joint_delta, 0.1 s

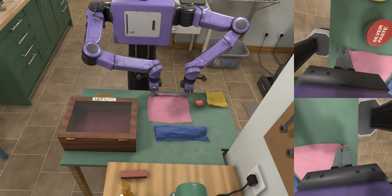R joints 75 6 73 101 -83 -89 33, 320 74 14, 0 1 -100, -100 -6 0, 4. L joints 91 77 52 132 -96 -74 -10, 321 278 14, 0 0 -100, 100 -3 0, 3. Torso joints 845. Base. Camera 1200 9 931, -68 2 -73, -1 100 4

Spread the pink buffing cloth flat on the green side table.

R498500499493501501495501 L500496500494502504497502 B500500500
